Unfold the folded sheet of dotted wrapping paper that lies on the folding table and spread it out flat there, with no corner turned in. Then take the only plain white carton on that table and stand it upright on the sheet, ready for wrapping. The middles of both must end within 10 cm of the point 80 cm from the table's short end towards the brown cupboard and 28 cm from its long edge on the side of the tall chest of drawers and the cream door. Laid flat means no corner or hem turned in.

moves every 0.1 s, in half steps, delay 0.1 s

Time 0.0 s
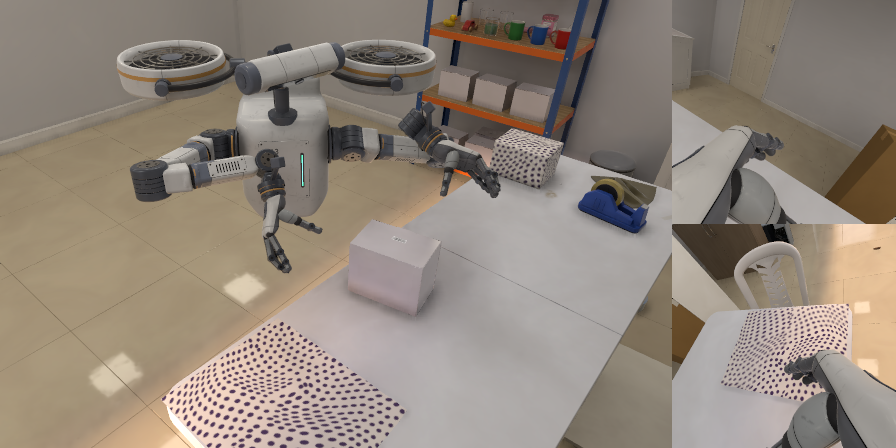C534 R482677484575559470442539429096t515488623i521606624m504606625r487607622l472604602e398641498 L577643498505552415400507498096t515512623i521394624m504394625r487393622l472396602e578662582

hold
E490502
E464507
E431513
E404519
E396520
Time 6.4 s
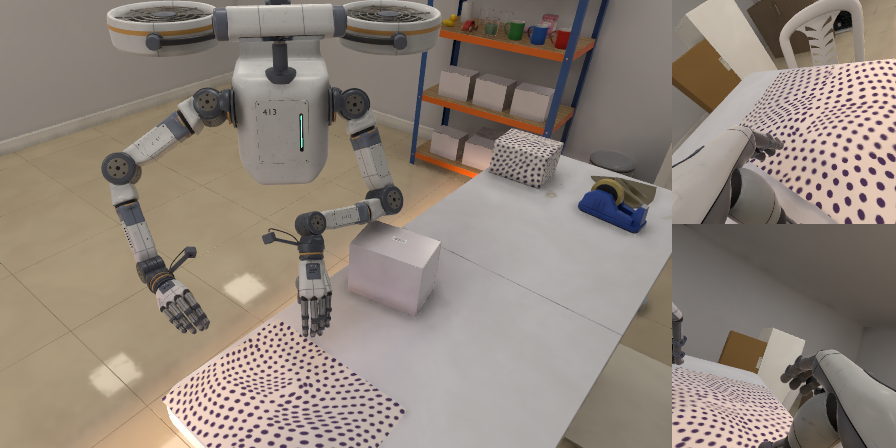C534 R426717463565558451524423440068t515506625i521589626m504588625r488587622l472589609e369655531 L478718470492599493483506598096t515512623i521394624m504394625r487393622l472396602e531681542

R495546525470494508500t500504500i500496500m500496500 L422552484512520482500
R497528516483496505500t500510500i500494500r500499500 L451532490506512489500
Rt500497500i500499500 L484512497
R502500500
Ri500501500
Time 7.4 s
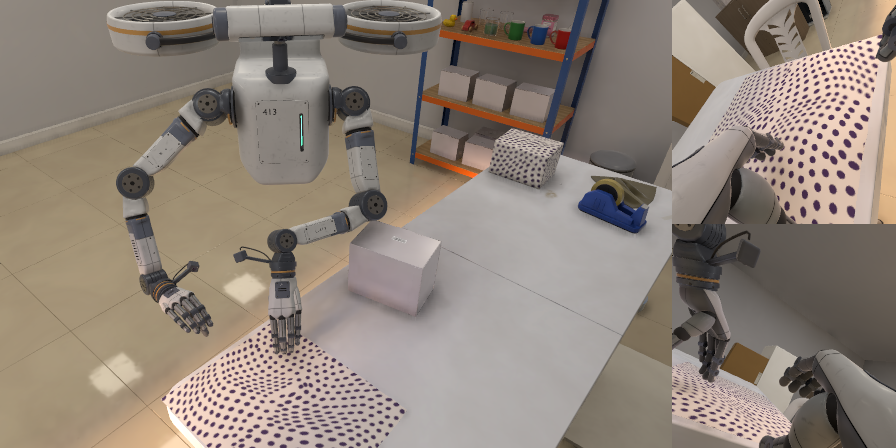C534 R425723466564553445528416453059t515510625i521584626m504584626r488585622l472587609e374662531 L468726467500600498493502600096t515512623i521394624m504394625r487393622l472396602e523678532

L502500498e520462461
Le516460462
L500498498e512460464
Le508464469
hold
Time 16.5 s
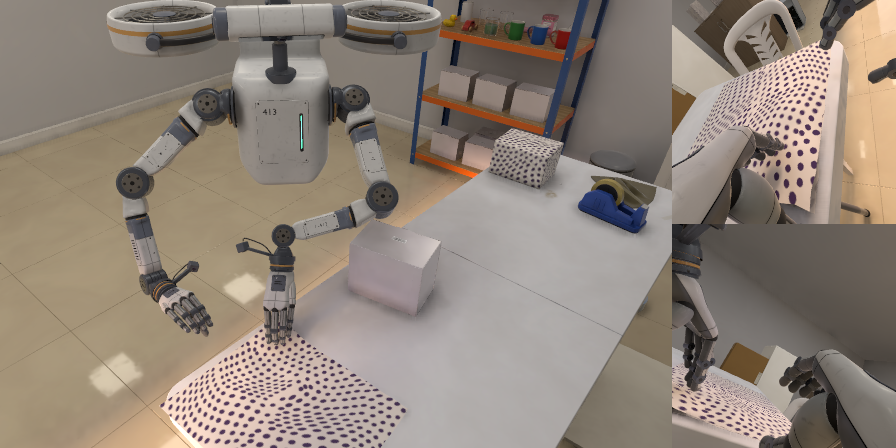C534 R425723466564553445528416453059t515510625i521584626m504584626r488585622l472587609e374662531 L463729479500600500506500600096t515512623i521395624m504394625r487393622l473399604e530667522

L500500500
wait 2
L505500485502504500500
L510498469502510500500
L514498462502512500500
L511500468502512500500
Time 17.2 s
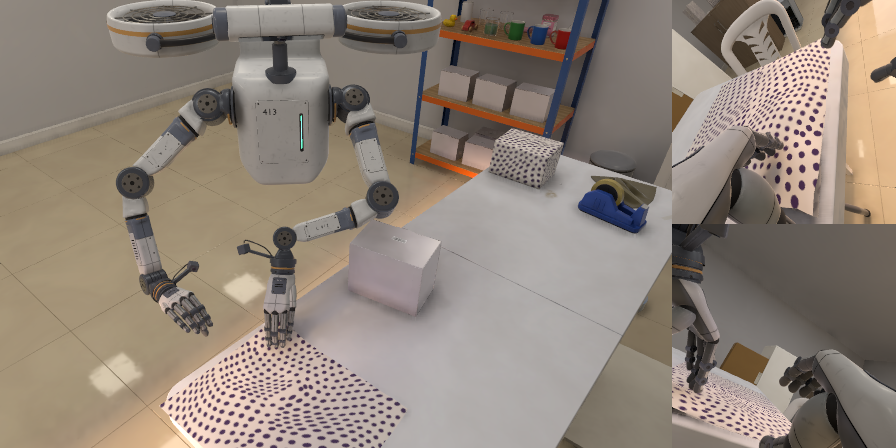C534 R425723466564553445528416453059t515510625i521584626m504584626r488585622l472587609e374662531 L465729474500600501511499599096t515512623i521394624m504394625r487393622l473399604e531665521

L507502477502508500500
L503506486500504500500
L499510494500502500500
L500512498
L500508500
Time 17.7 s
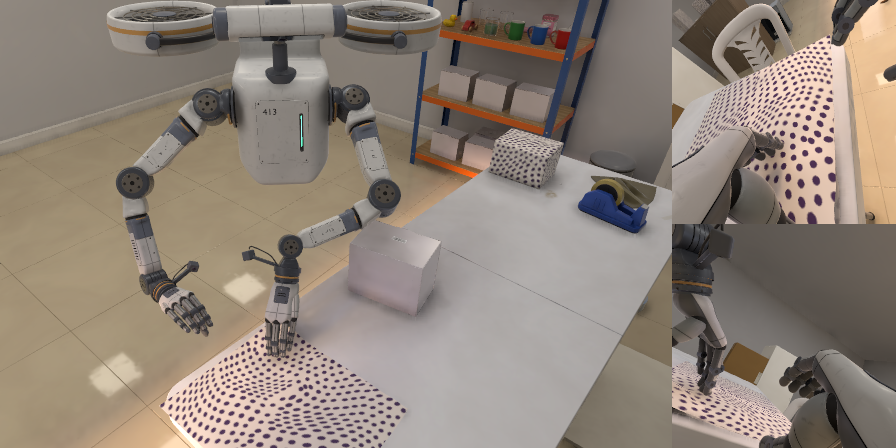C534 R425723466564553445528416453059t515510625i521584626m504584626r488585622l472587609e374662531 L466731470500600503516497599096t515512623i521394624m504394625r487393622l473399604e531664520

hold
hold
L500504500
L500506500t500499500i500504501r500505500l499500500
L500504498t500495502i500506502m500502500r500508500l499502501
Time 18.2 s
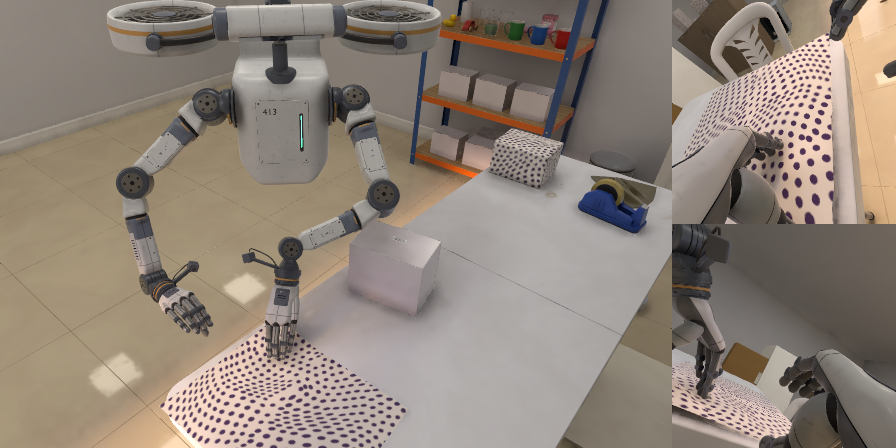C534 R425723466564553445528416453059t515510625i521584626m504584626r488585622l472587609e374662531 L466732470500600503516497599096t515512623i521394624m504394625r487393622l473399604e531665520

L501502496t500496501i500503501m500505500r500504500l499499500
L499502496
L499502496t500496501i500502500m500506501r500501500l500498499
L499502496t500493502m500502501r500504500l500502501
L499502494t500487502i500505501m500503501
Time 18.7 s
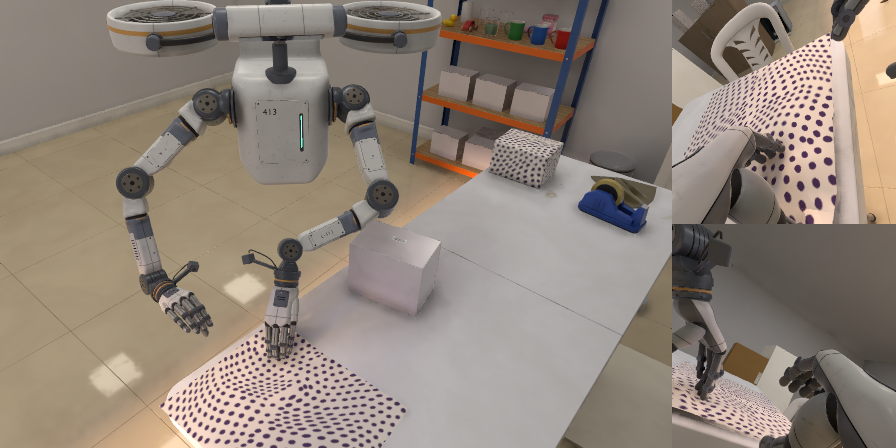C534 R425723466564553445528416453059t515510625i521584626m504584626r488585622l472587609e374662531 L466732468500600502516498599091t515506625i521401626m504398625r487400622l472402605e530665520

Lt500481502i500508502m500504501r500503500
L499502496
L499504494t501490500i500506501m500503500r500502500l500501500
Lt501494499i500505500
L500504498i500505500m500502500r500502500l500501500
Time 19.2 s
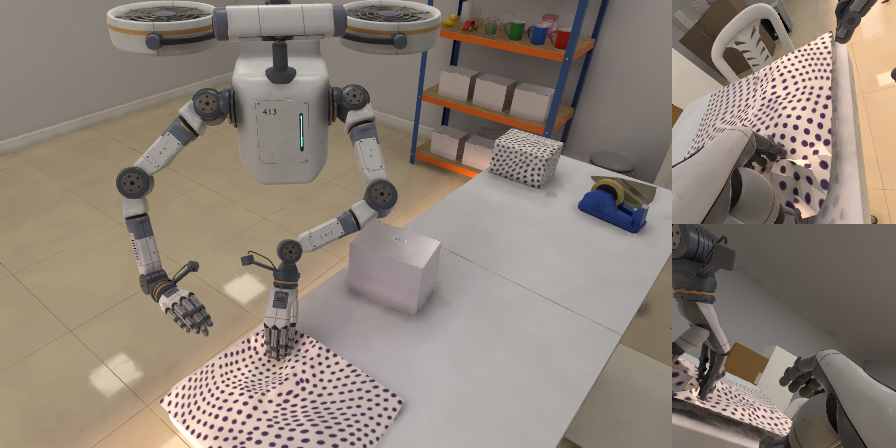C534 R425723466564553445528416453059t515510625i521584626m504584626r488585622l472587609e374662531 L465732467500600502516498599067t516487626i521407627m504403626r488404622l473406607e529664520

Lt500495499i500505500m500503500r500503500l499500500
Lt500494499i500507500m500505500r500505500l499501500
Lt500497499i500506499r500505500l499501501
Lt500500499m500504499r500505500l499502501
Li500505499m500505499r500506500l499504500
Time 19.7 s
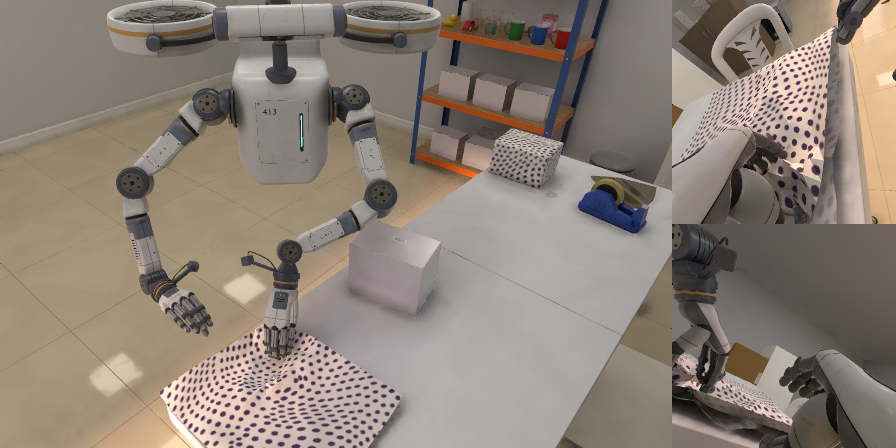C534 R425723466564553445528416453059t515510625i521584626m504584626r488585622l472587609e374662531 L465732467500600502516498599062t516486625i521411626m504408625r488410621l473409609e529664519

Lt499501500m500505500r500507500l500505500
Lt499500500r500506500l500505500
Lr500505500
Lt500500499
hold
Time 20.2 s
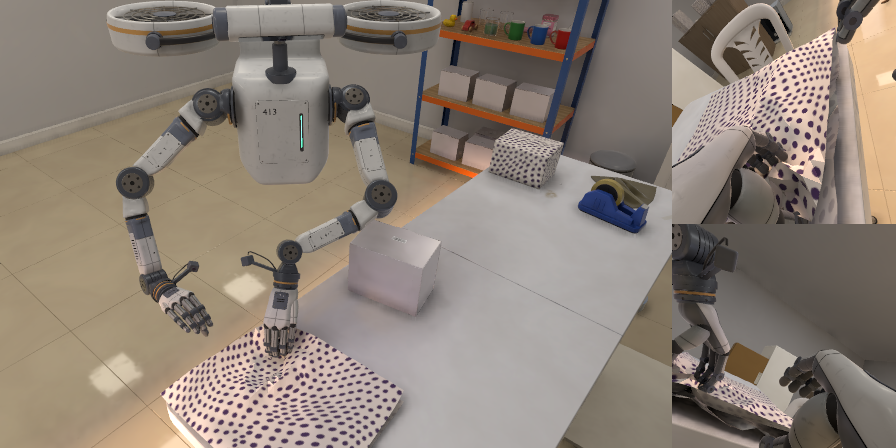C534 R425723466564553445528416453059t515510625i521584626m504584626r488585622l472587609e374662531 L465732467500600502517498599062t515489625i520414625m504412625r488416622l473415609e529664519

Li501501500
Lt500499500m500501500r500503500l500501500
hold
hold
Ll499501500
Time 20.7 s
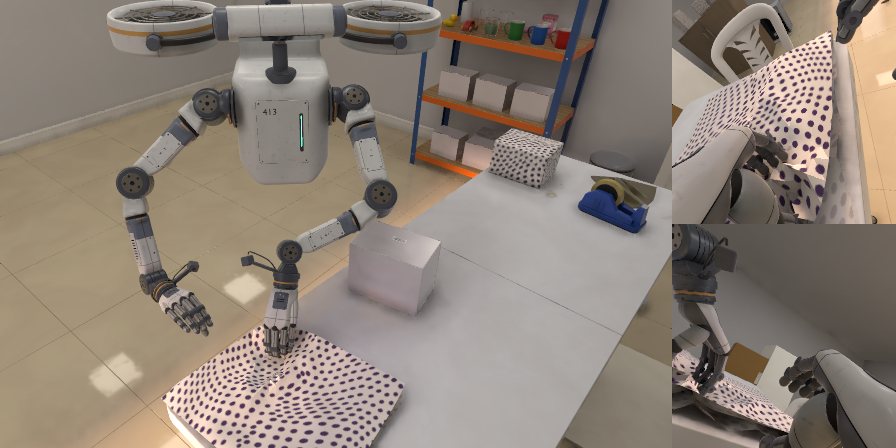C534 R425723466564553445528416453059t515510625i521584626m504584626r488585622l472587609e374662531 L465732467500600502517498599062t515490624i521414625m504413625r488418622l473417609e529664519

hold
Li500501500
Lt500499500
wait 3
L501502504492500498500
L501500506484500501500
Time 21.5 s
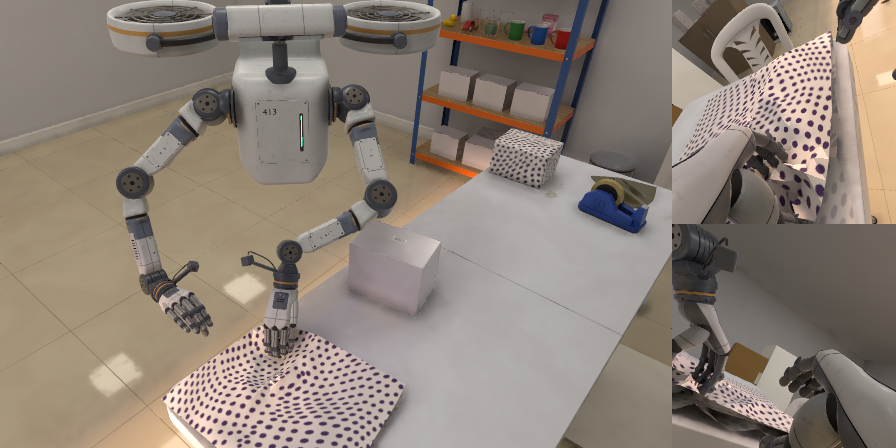C534 R425723466564553445528416453059t515510625i521584626m504584626r488585622l472587609e374662531 L465732467500600500516500599062t515491624i521414625m504413625r488419622l472417609e530665520

L499496506479500502500
L499494504478500499500e508508512
L499496506478500499500
L499498506478502499500
L501498506478502499500
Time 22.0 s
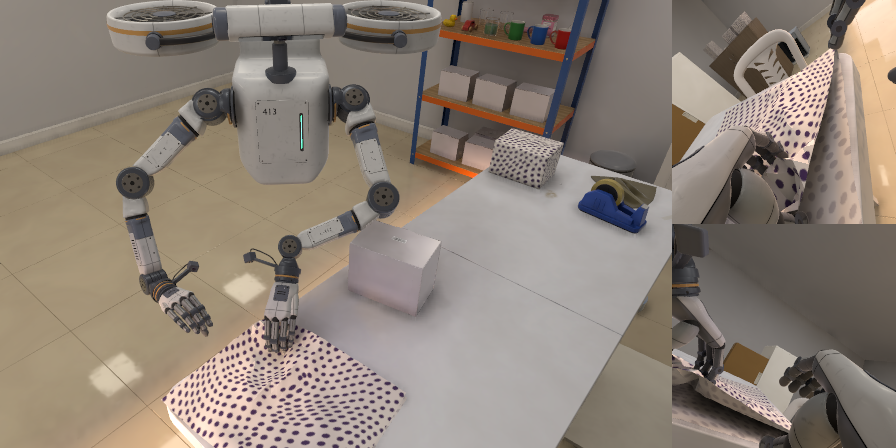C534 R425723466564553445528416453059t515510625i521584626m504584626r488585622l472587609e374662531 L465730468499598479516520597062t515490624i521415625m504413625r488419622l472417609e532668524

L501500506478500499500t500506500i500496500m500497500r500491500l500495500
L501502506478500499500t500512500i500492500m500493500r500487500l501489499
L503504507480500500500t500514500
L503506507488500500500t501514499r500494500
Lt501515499l500497499
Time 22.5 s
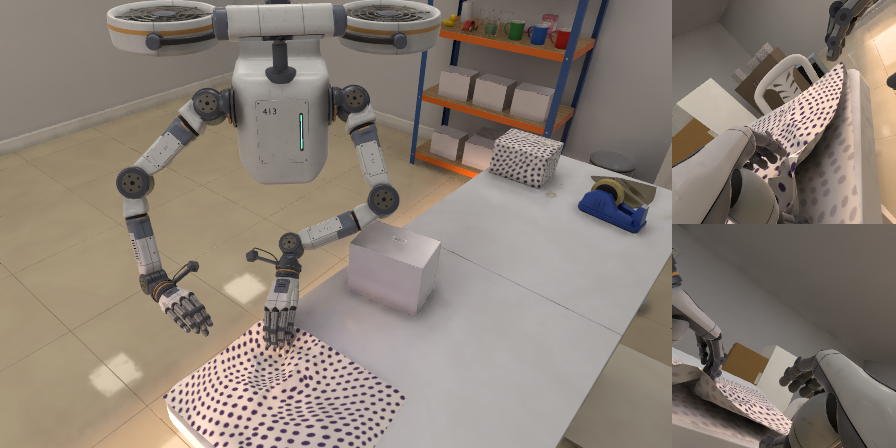C534 R425723466564553445528416453059t515510625i521584626m504584626r488585622l472587609e374662531 L465728468499592462516538591073t515494625i521407625m504407625r488406622l473407608e532671528

Lt501515498l499498499
Lt501515498
Lt501515497
Lt501516497
hold
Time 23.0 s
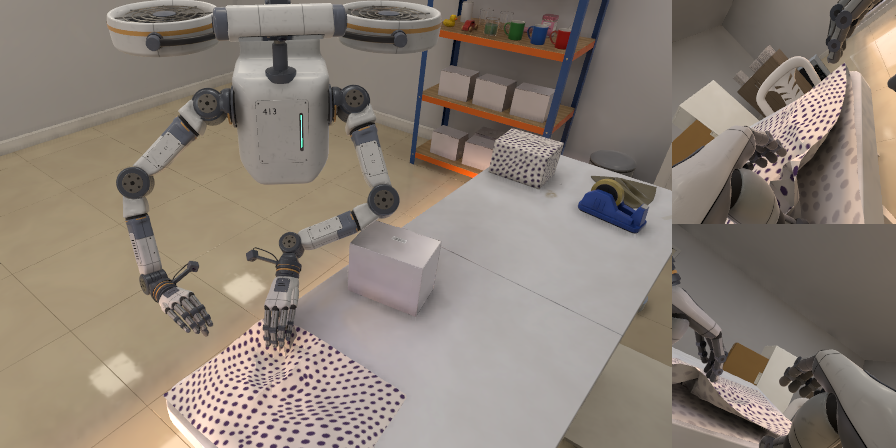C534 R425723466564553445528416453059t515510625i521584626m504584626r488585622l472587609e374662531 L465728468499592462516538591077t515498625i521407625m504406625r487406622l473408608e532671528

Lt501515497
hold
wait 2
R525508499500494500500 Lt502511498
R549514498502488498500
R558516498502486498500 Lt502510498
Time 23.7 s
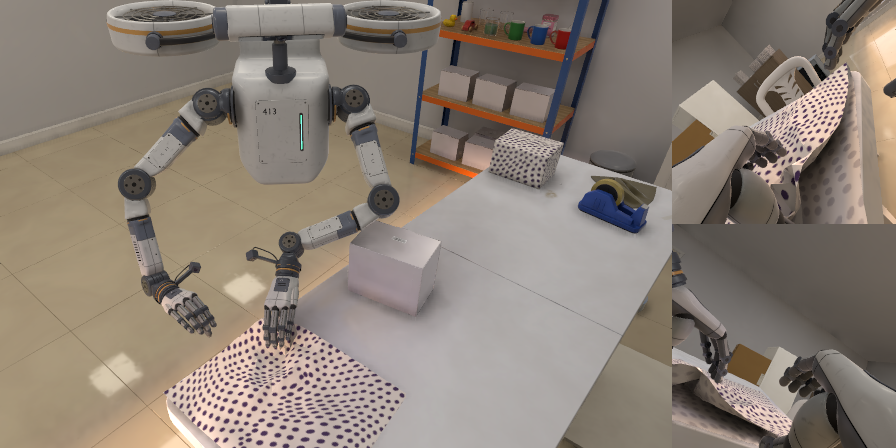C534 R430724466567553448529416454060t515510625i521584626m504584626r488585622l472587609e377664530 L465728468499593462516538591080t514502624i521407625m504406625r487406622l473408608e533671528

R554516497502486498500 Lt502509498
R546512493502490498500
R539506488502494498500 Lt503507498
R532504484 Lt503506498
R526502483 Lt503505499
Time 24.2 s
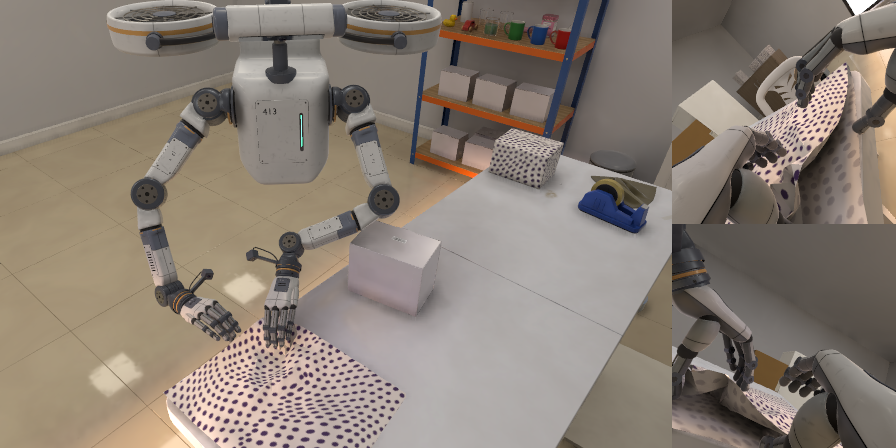C534 R442727464572553454532417455060t515510625i521584626m504584626r488585622l472587609e385667526 L465728468499593462516537591080t515501623i521407625m504406625r487406622l473408608e533671528

R524500481 Lt503504499
R522500480
R524500481
R524502481
R524502481
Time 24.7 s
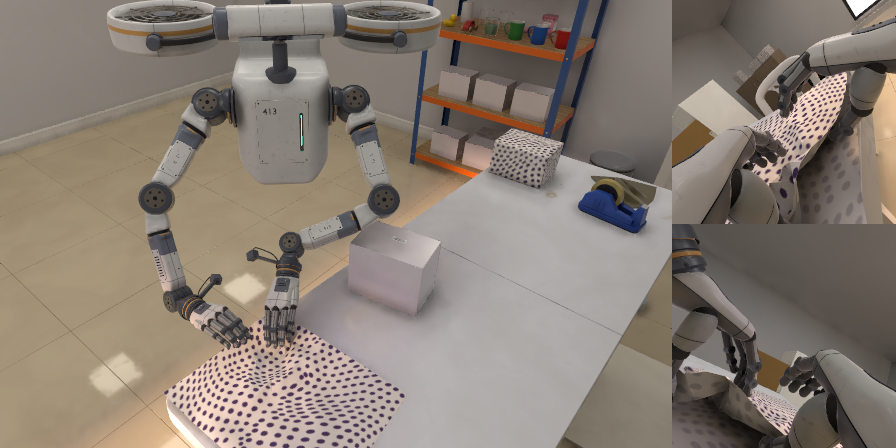C534 R449727459572553454532417455060t515510625i521584626m504584626r488585622l472587609e390669523 L465728468499593462516537591079t515501622i521407625m504406625r487406622l473408608e533671528

R522502482
R513500488 Lt503504500
hold
hold
R500502500
Lt503504500
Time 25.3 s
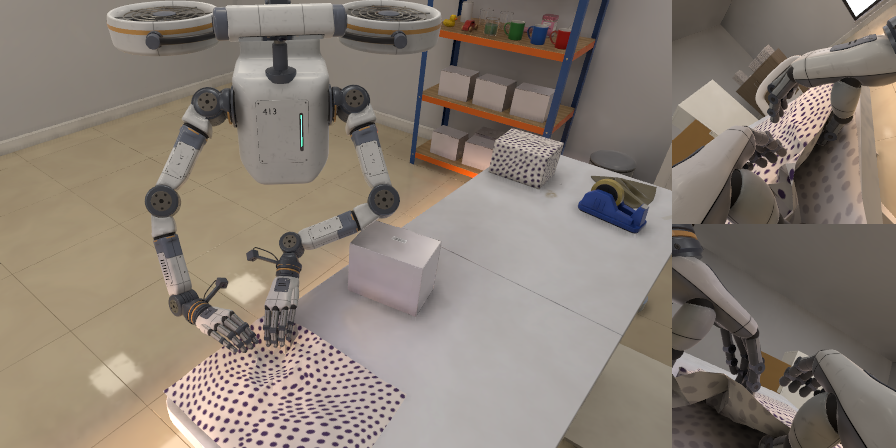C534 R452727457572553454532417455060t515510625i521584626m504584626r488585622l472587609e393670521 L465728468499593462516537591079t515500623i521407625m504406625r487406622l473407608e533671528

Lt503503500
hold
Rt500504500i500496500m500496500r500495500l500496500
R500502500
R500504500i500495500m500495500r500495500l500494500 Lt503502500
R500504500t500504500i500495500m500495500r500495500l500495500
R500504500t500509500i500495500m500495500r500495500l500494500
R500504500t500504500i500495500m500494500r500495500l500494500 Lt504502500
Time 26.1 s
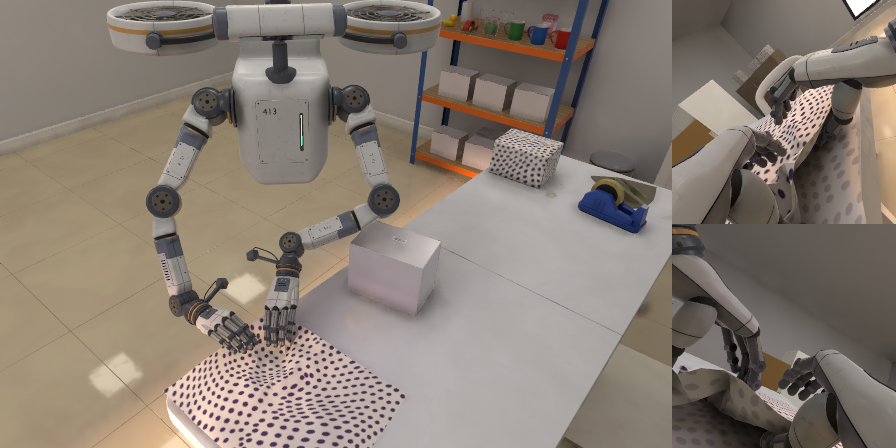C534 R452728457572553454532417455048t515514625i521578626m504578626r488578622l472580609e394670522 L465728468499593463516537591079t515500623i521407625m504406625r487406622l473407608e533671528

R500506500t500509500i500495500m500495500r500495500l500494500 Lt504501500
Rt500504500i500495500m500495500r500495500l500494500
R500504500t500510500i500489500m500493500r500490500l500494500 Lt504500501
R500504500t500505500i500494500r500495500l500495500
R500506500t500510500i500494500m500490500r500491500l500495500 Lt504499501
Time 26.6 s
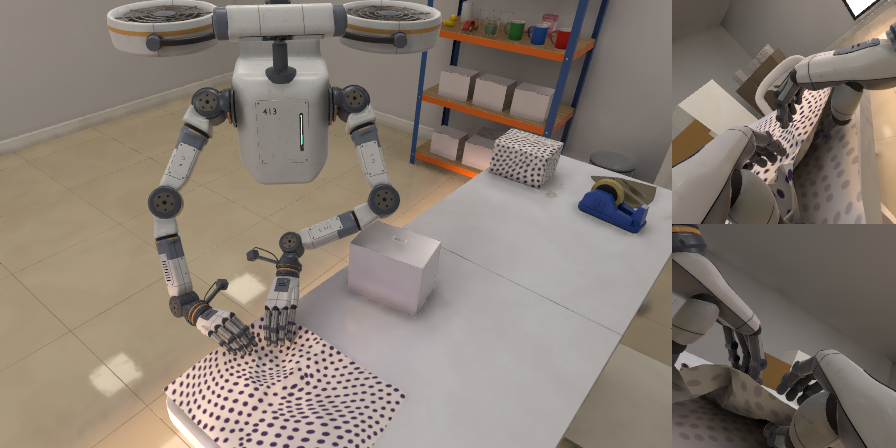C534 R452729457572553454532417455027t515526625i521567626m504569626r488568622l472570609e395671522 L465728468499593463516537591078t515499623i521407625m504406625r487406622l473407608e533671528

Rt500505500i500494500m500494500r500495500l500495500
R500504500t500505500m500494500r500495500l500495500
R500504500t499506500i500494500m500494500r500495500l500495500
R500504500i500494500m500494500r500495500l500495500
Rt500506499i500494499m500494499r500495500l500495500
